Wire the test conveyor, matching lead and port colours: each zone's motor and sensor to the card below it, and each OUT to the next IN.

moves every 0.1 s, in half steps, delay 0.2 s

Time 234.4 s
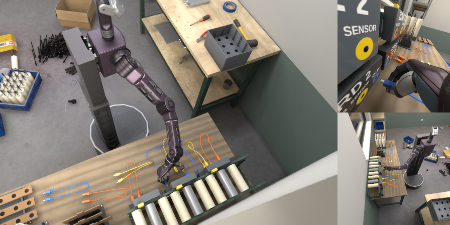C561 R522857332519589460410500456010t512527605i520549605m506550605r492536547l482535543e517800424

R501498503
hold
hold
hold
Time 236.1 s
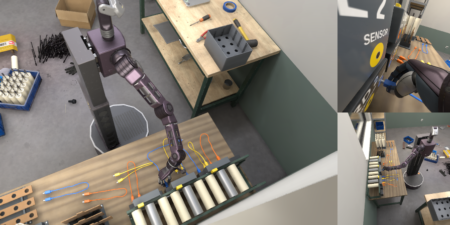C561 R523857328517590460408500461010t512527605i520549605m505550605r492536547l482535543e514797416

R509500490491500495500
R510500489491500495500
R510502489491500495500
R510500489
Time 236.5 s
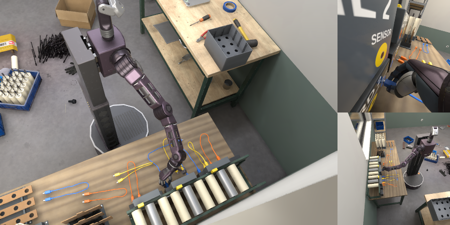C561 R524857327518588457408500462009t512528604i520549605m505550604r492536547l482535543e513797415

R509502490494498498500
R509502490
Rt506526488
hold
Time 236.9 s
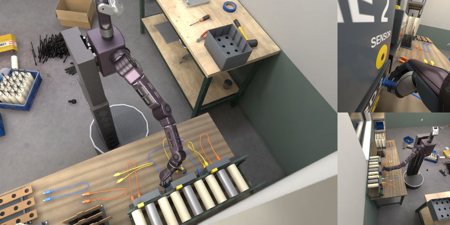C561 R525857326519586453407500462009t510528604i520549605m504551604r492536547l482535543e512798413

hold
R504502499t503514496i499493498m500493498
R503502505t501500500i500499500m500499500
R503502505t500498500i500502500m500502500
R503500505t500496500i500504500m500504500
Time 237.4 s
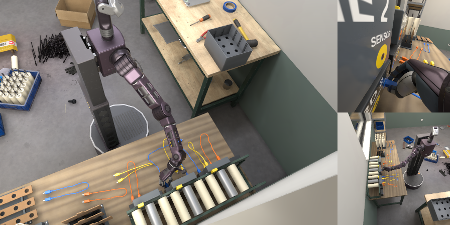C561 R525857326519586453408500462009t510529604i520550605m504551604r492536547l482535543e512798414

R499486508t500496500m500504500
R495470515500498500500i500502500
R489456526500492500500
R481450538501482498500t501498500i500502500m500499500r500498502l500499503
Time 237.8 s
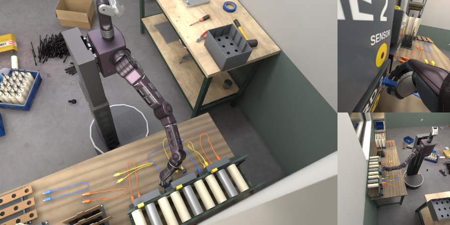C561 R525856326520586453408500461017t510525604i521554606m504555605r492536547l482535543e514799417

R474446548501472498500t502499500r500498503
R467444557500466500500m501500500r500498506l501498505e538486584
R464442560499462502500l500500503e521496578
R463442562497460501500l500500502
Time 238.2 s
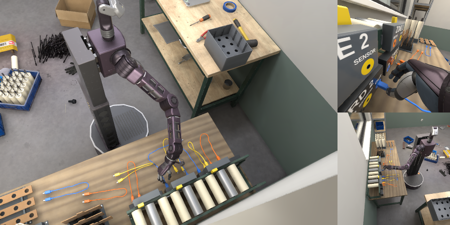C561 R523847333526586456413501451020t511523604i521556606m504556605r492535549l481534545e523796431

R463440562497460501500r500500502l500500501
R464440560499460502500r500500502l500500501
R466440558499458502500t501500500e453554533
R469444555500460500500l500500501e449556521
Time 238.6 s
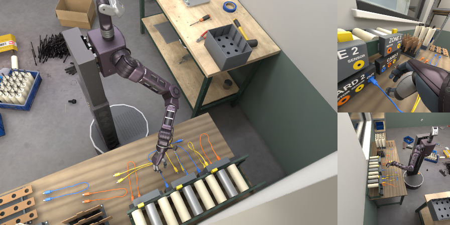C561 R516835346537586464429500429021t512523604i521556606m505556605r492534553l482534548e524799446

R473452550500464500500l501499502
R478458543500470500500
R483468534500478500500
R486476525500484500500
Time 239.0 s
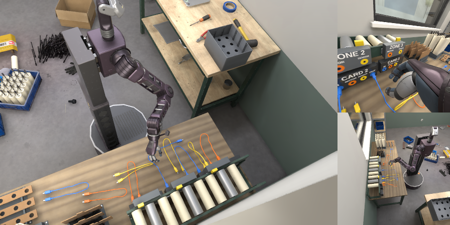C561 R510824358545586474451499413021t513523604i521556606m505556605r492534555l482533549e515809452

R491488514
hold
hold
hold
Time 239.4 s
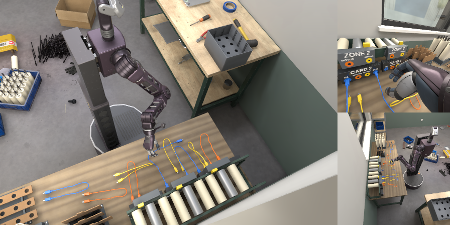C561 R508819363547586480462499408021t513523604i521556606m505556605r492534555l482533550e512811452

B496500500
B486501500
B471503500
B457505501
B447506501
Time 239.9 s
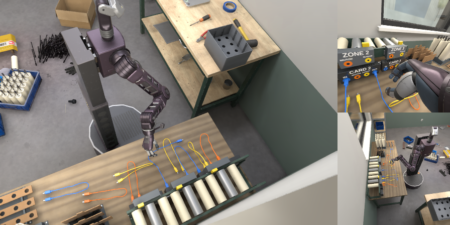C561 R506819362547586480462499408021t513523604i521556606m505556605r492534555l482533550e510811451

B441506501
B441506500
B446505500
R501500503500498500500 B455504500
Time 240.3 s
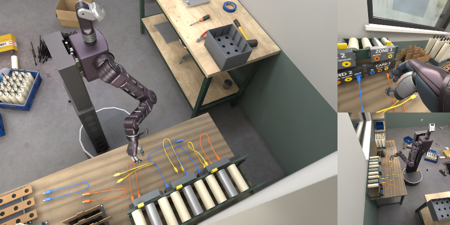C561 R484819352547586480462499408021t513523604i521556606m505556605r492534555l482533550e491811442

B467503501
R505498504500500500500 B482502501
R504498506
hold
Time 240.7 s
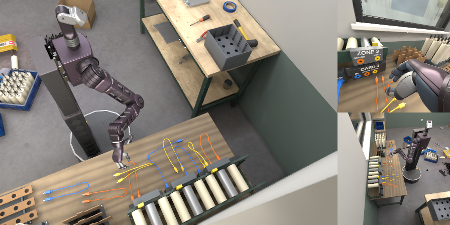C561 R468819345548586481463500407021t513523604i521556606m505556605r492534555l482533550e473812434

hold
hold
hold
hold
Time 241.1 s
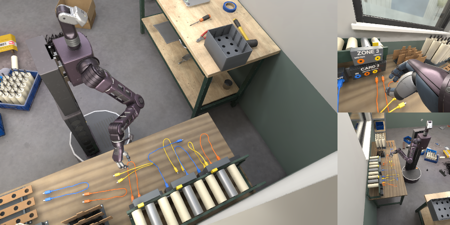C561 R469819345548586481463500407021t513523604i521556606m505556605r492534555l482533550e472811434

hold
hold
R499500502
R499510502e501510498
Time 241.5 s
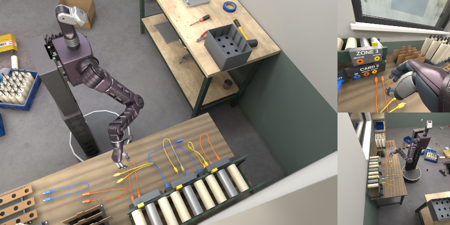C561 R469819345548586481463500407021t513523604i521556606m505556605r492534555l482533550e472811434

R499526502e501528498
R499542502e500542500
R499552502e497548503
R499554502e494548504
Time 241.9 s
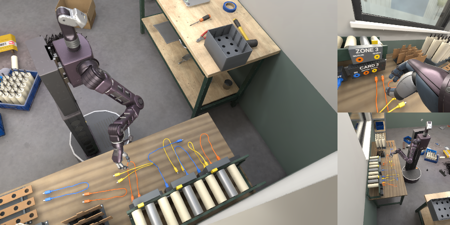C561 R469823345548586481463500407021t513523604i521556606m505556605r492534555l482533550e472814434

R499548502e497546501
R499540502e501542498
R499530502e506538494
R499514502e506524494
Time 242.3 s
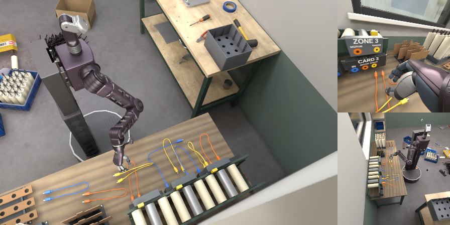C561 R469833345548586481463500407021t513523604i521556606m505556605r492534555l482533550e471824434

hold
hold
hold
hold
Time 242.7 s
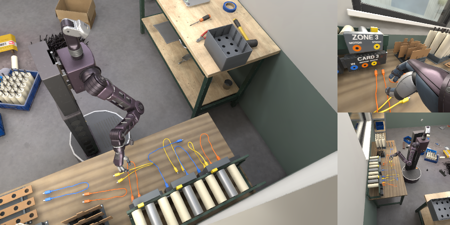C561 R469836345548586481463500407021t513523604i521556606m505556605r492534555l482533550e472829433

R514504509500496500500
R530508516502490501500
R546512532501484503500
R557514544501480503500e498496546
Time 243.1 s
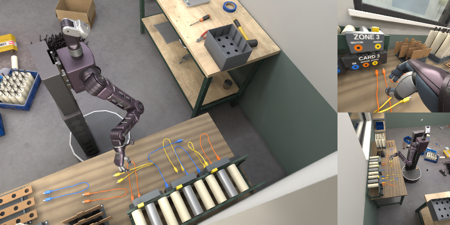C561 R470837346548586482464500407021t513523604i521556606m505556605r492534555l482533550e472829434

R567516558501476503500e498494558
R574518564501472503500e495494559
R580520566499470502500e491494560
R581522566499470502500e488492555
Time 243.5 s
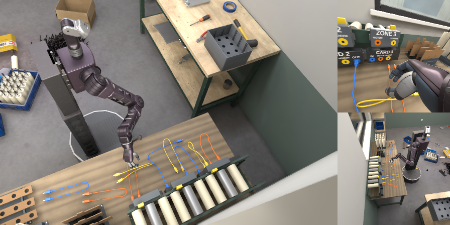C561 R485840357548587491481500402021t513523604i521556606m505556605r492534555l482533550e472828446

R579520568501470503500e501480555
R579520568501470504500e510472552
R581520566499470504500e500480544
R581520566499470502500e482500530
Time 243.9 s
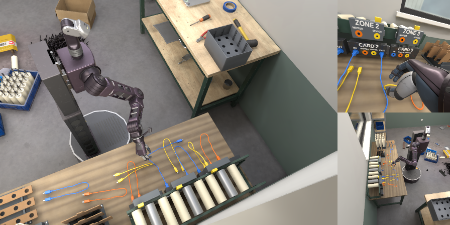C561 R501845371547588501502500400021t513523604i521556606m505556605r492534555l482533550e472824458

R580520566499470502500e464522514
R578520565499470502500e455536496
R580520566499472502500e456540481
R574520564499474502500e461538471
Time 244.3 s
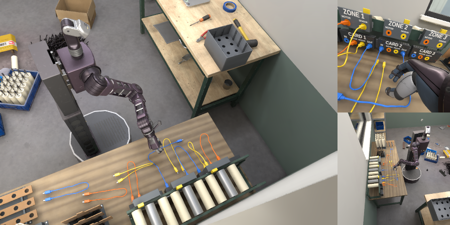C561 R516849382544589509521500402021t513523604i521556606m505556605r492534555l482533550e468825462

R565526553499478502500e467534464
R552530540500484500500e475528460
R538530525e480524464
R525526514e485518470
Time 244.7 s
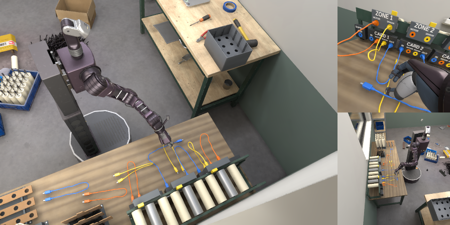C561 R532855395540590516538500407021t513523604i521556606m505556605r492534555l482533550e459833456

R512516508500498500500e492510480
hold
hold
R498498499
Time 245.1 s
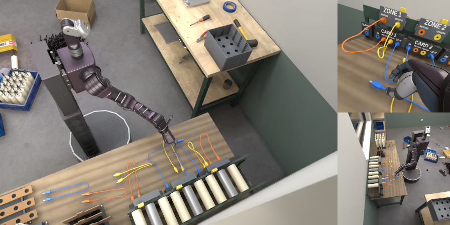C561 R536858397539590517539500408021t513523604i521556606m505556605r492534555l482533550e457836452

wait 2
R509506505500502500500e501504492
R520514511500504500500e500506481
R529522516499504502500e503504478
R534524517499504502500e507500479
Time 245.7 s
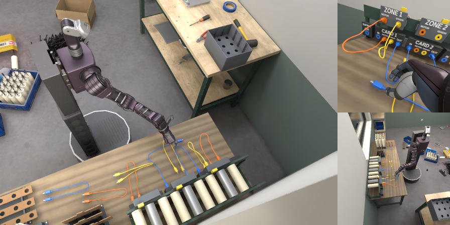C561 R537859398539590517539500408021t513523604i521556606m505556605r492534555l482533550e457836451

R529528516499504502500e509498486
R518530510
R506524506
R501518503
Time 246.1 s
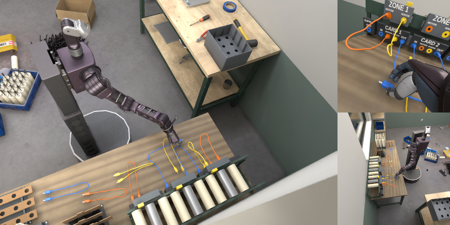C561 R543865400538591515536500407021t513523604i521556606m505556605r492534555l482533550e458836447

hold
hold
Ri499500500
hold
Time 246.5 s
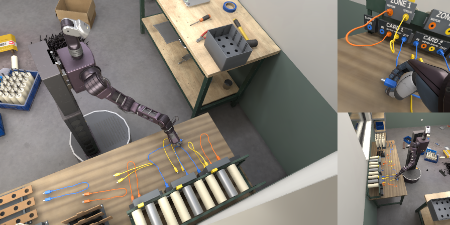C561 R544868401539591515536500407021t513523604i520556606m505556605r492534555l482533550e458837447

hold
Rt500504501i500494500m500496501
hold
Rt500504500i500493499m500495500
Rt500506500i500493500m500494500
R499502502t500502500i500498500m500494500
Rt500503499i500498499m500499499
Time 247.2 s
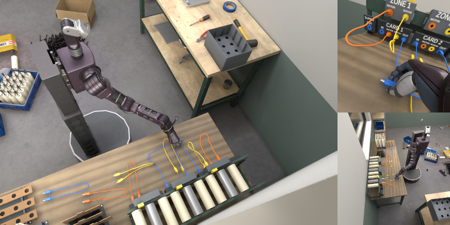C561 R544868401539591515536500407013t513526605i520551606m506552605r492534555l482533550e458837447

Rt501511496i499495497m499497497r500500499l500500499
Rt502520493i498492496m499494496r500500497l500500498
Rt502523491i498489496m499491496
Rt502521492l501500498
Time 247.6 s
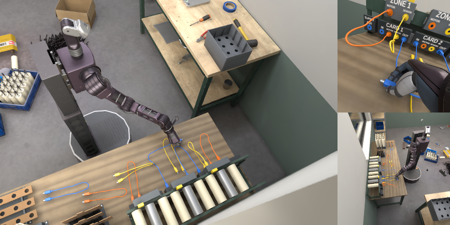C561 R544868401539591515536500407011t513527605i520550605m505551605r492534555l482533550e458837447

R497492501r500500498l501500498
R497476501m499490496r500500498
R496460494500504500500t502517494i498490497m500492497r500500498l500500498
R490450484500512500500t502514495i498492497m500493497r500500498l500500498
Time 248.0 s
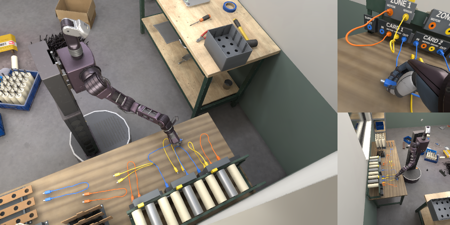C561 R544868401538591515536500407010t512528604i521550605m505551605r492534552l483533548e458837447

R482448471500522500500r500500498
R475450460500530500500r500500498l500500498
R469452452500536500500t503515495m499494498r500501498l500501498
R468452450498540499500t503516494m499493497e529480514
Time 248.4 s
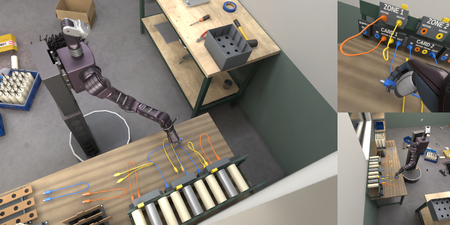C561 R542859398539591512529500404010t512527604i520549605m506551605r492534550l482533545e460835448

R467452447498542499500e540468526
R468452450501540498500t502518494i498490497m500492497r499501499l500501499e550456533
R468452450501540498500t502520493i498489496e551452523
R468454450498540499500t502521492i498488495m499491496e552450515
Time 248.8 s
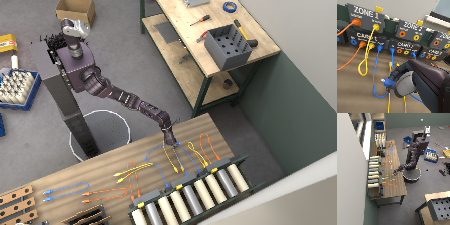C561 R536849387542591501502500400010t513527604i520550605m505551605r492534548l482534543e466831451

R469452448497540501500m499491496r500501500e555444512
R469452448500540500500e555440505
R469454448500540500500e552442494
R467458445498540499500t503518494i498490497m500492497e549446486
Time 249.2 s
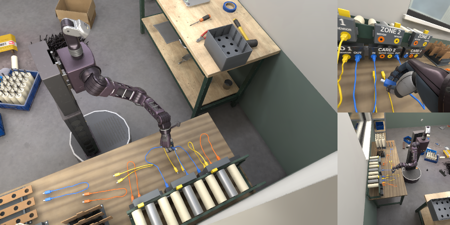C561 R530840376541591489474500403010t513528604i520549605m505551605r491535547l482535543e476821455

R464472442498540499500t502516495i498492497m499493497e538462473
R461490439498540499500t502515495m499494497
R458516434498540499500
R455540426498538499500e510504444
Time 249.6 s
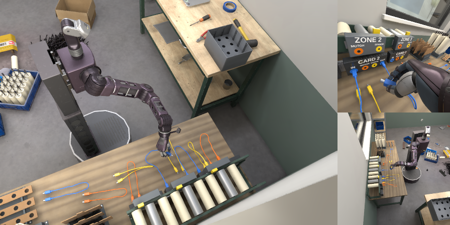C561 R522832363536590477445501416010t513527605i520549605m505551605r492536547l482535543e487810450

R455558426499536497500e508502442
R454566428499536497500t502516494m500493497e502510435
R454568428496536499500t502518493i498490496e493520426
R454568428496534499500t502520492i498489495m500491496
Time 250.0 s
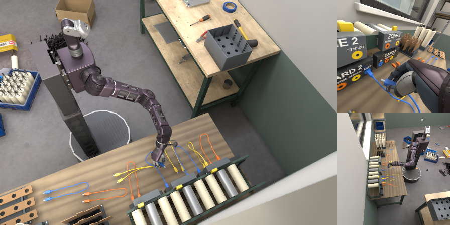C561 R514839349531590468427500431010t513527605i520550605m505551605r492536547l482535543e488810441

R463558431498530499500t503521492i498488495
R479542436498522499500
R495526444498514499500
R506512456
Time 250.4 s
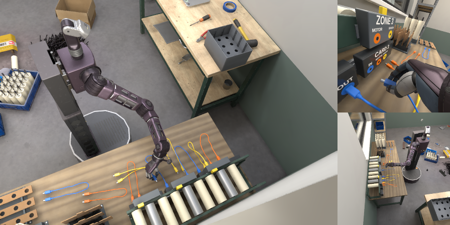C561 R505854333521589460412500453010t513528604i520549605m506551605r492536547l482535543e486814421

R509502471
R504498489t502518494i497490497m499493497
Rt502515495i498491497m499494497
hold
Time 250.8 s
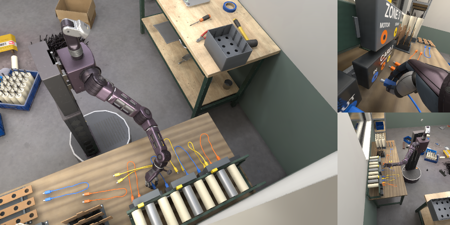C561 R506857324520589458410500456010t513528604i521549605m506551605r492536547l482535543e485812413

hold
R504498493506506502500m500494498
R507498485510510503500
R507496484
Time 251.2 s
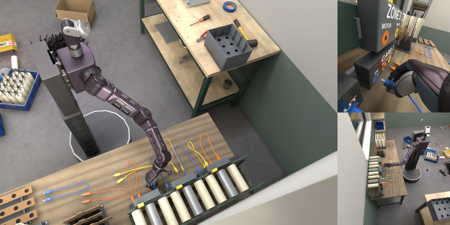C561 R506857324520589458410500456010t513527605i520550605m505551605r492536547l482535543e485812413

R504498489t501515495
R502496494500500500500
R501498496
R501498496
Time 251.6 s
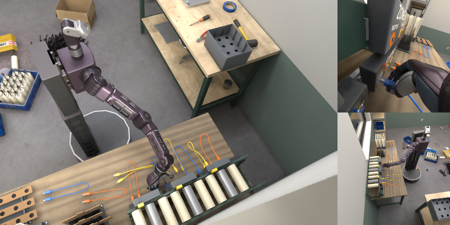C561 R507857321517591461408500460010t513527605i521550605m506551605r492536547l482535543e484808405

hold
R500498500t503517494i498490496m499493496
Rt503519493i497489496m499491496
Rt504521492i497488496
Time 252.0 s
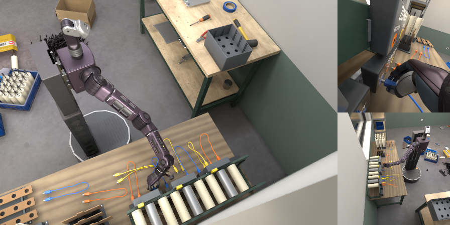C561 R507857320517591461408500461010t512528604i520550605m506551605r492536547l482535543e484807403

hold
R500500500498500499500t504526489i498485494m500489495
R503500497496500499500t504527488i498485493m500488494
R507500492493500496500
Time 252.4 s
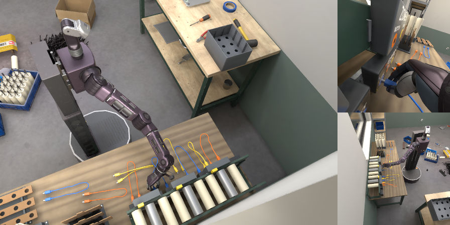C561 R508857320517591461408500460010t512528604i519550606m505551605r492536547l482535543e484807403

R510502489491500495500i497485493
R510502489491498495500
R510500489491498495500
R510500489491498495500
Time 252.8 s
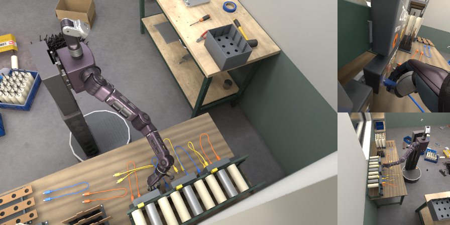C561 R508857319518589458408500461009t512528604i520550605m506550604r492536547l482535543e483807402

R509500490
Ri498485494
R509502492496500499500
hold
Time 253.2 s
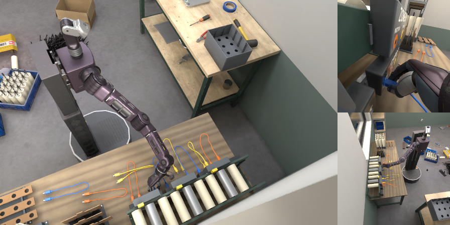C561 R509857318520586454408500461009t510529604i519550605m507551604r492536547l482535543e483808401

R509502492498498499500
hold
hold
R504502499t504520492i499489496m498490496
